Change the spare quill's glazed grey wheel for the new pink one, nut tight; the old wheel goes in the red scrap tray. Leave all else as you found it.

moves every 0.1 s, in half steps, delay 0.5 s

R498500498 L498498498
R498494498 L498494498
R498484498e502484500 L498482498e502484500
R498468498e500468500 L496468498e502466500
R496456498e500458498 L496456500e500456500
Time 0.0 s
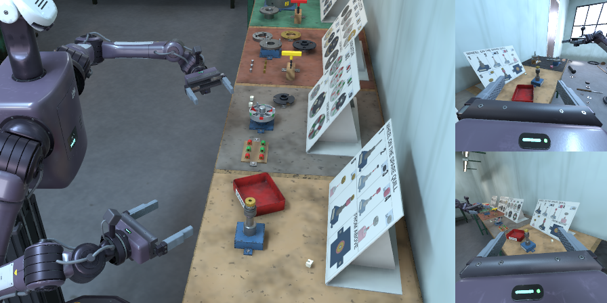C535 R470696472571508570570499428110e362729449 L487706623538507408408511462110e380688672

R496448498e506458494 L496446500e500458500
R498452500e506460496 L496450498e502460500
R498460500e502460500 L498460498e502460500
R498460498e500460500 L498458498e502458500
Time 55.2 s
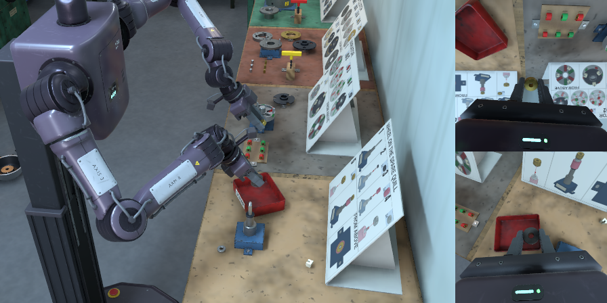C535 R521742563557579522536500407032e440701476 L525726613561579500514489598027e456638678

R496500496
hold
hold
hold
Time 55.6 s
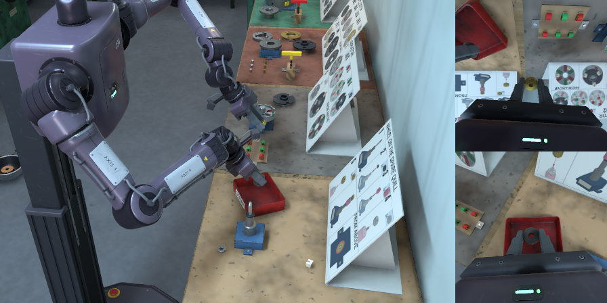C535 R523751575555580523539500408032e447700485 L525726613561579500514489598027e456638678

R498518498e496504506
R498538498
R496550498
R498550498
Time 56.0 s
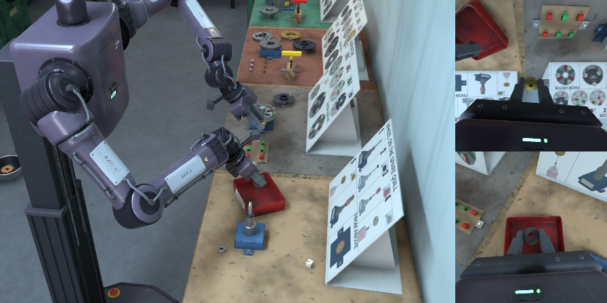C535 R523752575555580523539500408032e447700485 L525726612561579500514489598027e456638678

R498538498
R498522498500500500518
hold
hold
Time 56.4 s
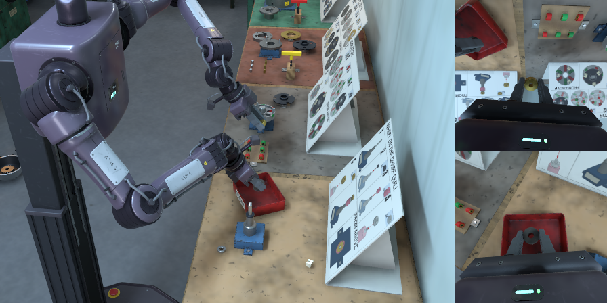C535 R523758575555580523539500408032e447700486 L525726613561579500514489598027e456638678

R498498498
R498500498
hold
hold
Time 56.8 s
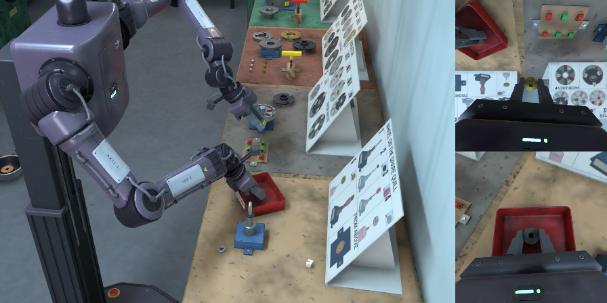C535 R523766575555580523539500408032e447700487 L525726613561579500514489598027e456638678

hold
R498480498
R498458498502500500505
R498436496502502500500
R499420488500508500500
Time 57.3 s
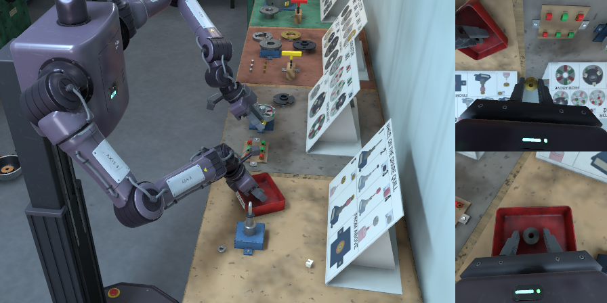C535 R523766575555580523539500408050e447700487 L525726613561579500514489598027e456638678

R506414466500514498500e487506491
R512418443500518496500e481508481
R515428425500520496500
R514438411500522498500
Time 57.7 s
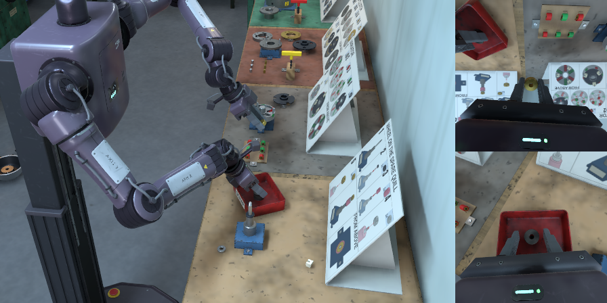C535 R523760575555580524539500408050e447700486 L525726613561579500514489598027e456638678

R514450403500522498500
R512460399500522498500
R510470395500522498500
R505480393500522498500
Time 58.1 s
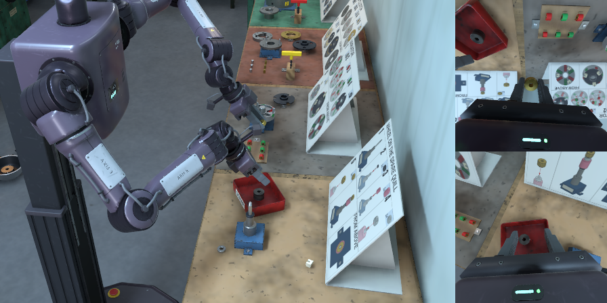C535 R525742567559579518529500404055e444701482 L525726613561579500514489598027e456638678

R501488392500522498500e456504469
R497494390500522498500
R491502390500524498500
R487508391500524498500
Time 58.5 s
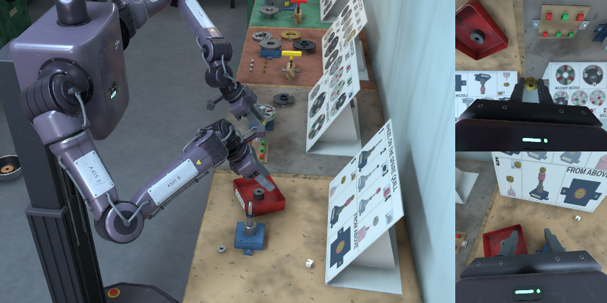C535 R528731545562578508512500401055e437703476 L525726612561579500514489598027e456638678

R481514393500524500500
R477518393500524500500
R473522395500522500500e451482459
R470524398500522500500e449480461
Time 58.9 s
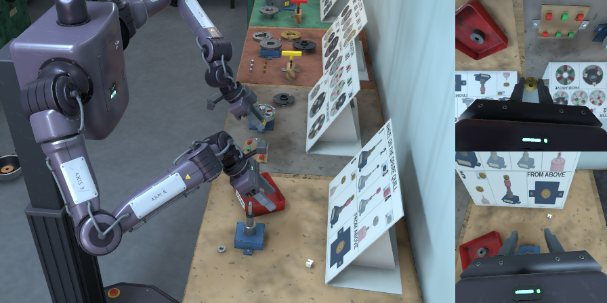C535 R528729521563577497496500400055e427703468 L525726612561579500514489598027e456638678

R466526400500522500500e451474461
R464526400500520500500e453468461
R462526402500518500500e454468463
R460526402500516500500e456466467
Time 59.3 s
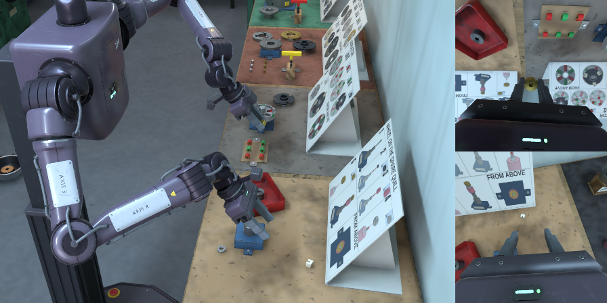C535 R524733498562577486478500403055e417700458 L525726612561579500514489598027e456638678

R460526402498516500500e458464471
R458524404498516500500
R458526404500516502500
R458526406500514502500
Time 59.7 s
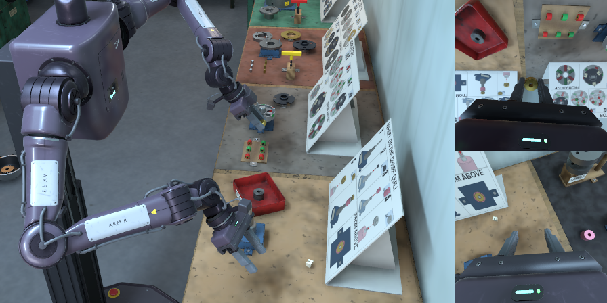C535 R516739476559577477463501407055e405694449 L525726612561579500514489598027e456638678

R462528412500514502500e475476488
R467528422502514502500e482488497
R477524445502512502500
R486518469500510502500
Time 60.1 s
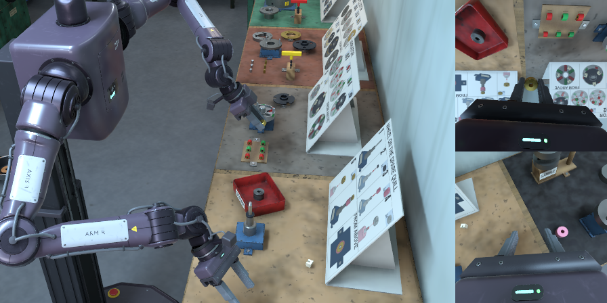C535 R508745454556577470452500412055e395686442 L525726612561579500514489598027e456638678

R493510486
hold
hold
hold
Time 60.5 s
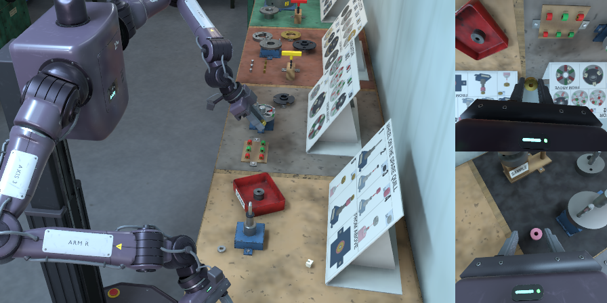C535 R500751436551579465443501418055e389679439 L525726612561579500514489598027e456638678

hold
R498498502
hold
hold
hold
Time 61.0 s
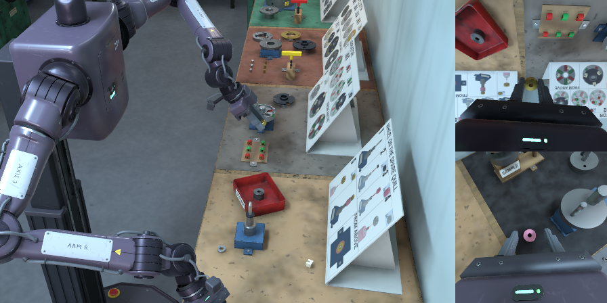C535 R499753433549579464440500420055e389679439 L525726612561579500514489598027e456638678

R502510502500502500495
R508522501
R512532501
R510538501
R504536502
R498530500
R498522500
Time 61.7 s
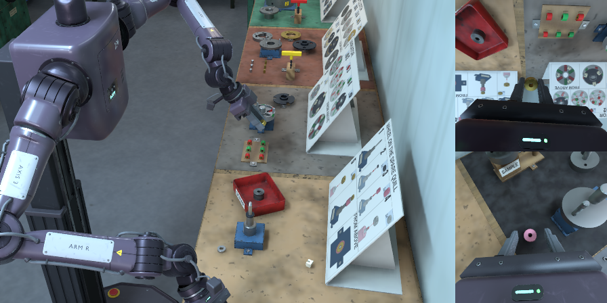C535 R500755434549579463440500420055e389680440 L525726612561579500514489598027e456638678

R498516500
R498508502
hold
hold
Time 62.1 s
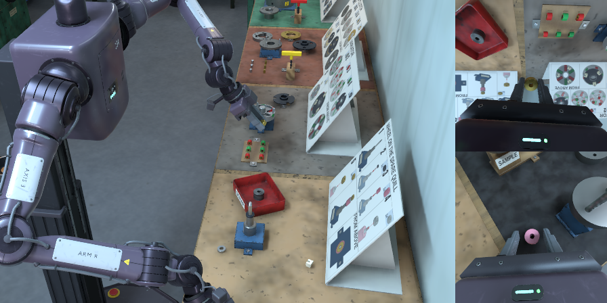C535 R502763434549579463440500420050e393684441 L525726612561579500514489598027e456638678

hold
R498498500500500500460
R498498500500500500460
R498498500500500500460
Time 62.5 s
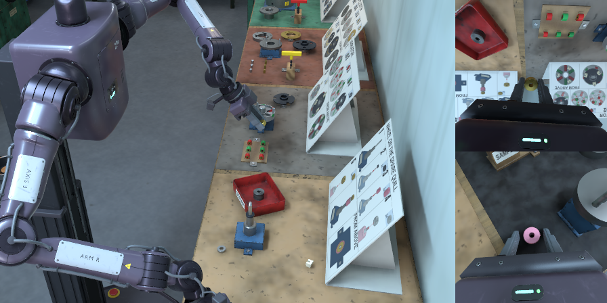C535 R502766434549579463440500420050e394685442 L525726612561579500514489598027e456638678

R498498500500500500460
R498498500500500500466
hold
hold
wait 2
